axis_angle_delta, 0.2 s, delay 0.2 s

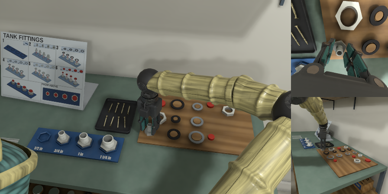R 687 -167 48, 0 0 -100, -35 -94 0, 37. Base. Camera -39 -262 869, 73 11 -67, 14 -99 -1

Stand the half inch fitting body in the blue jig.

position: -0.1 0.1 -0.3; gripper: 1.3
base: 0.0 0.0 0.0
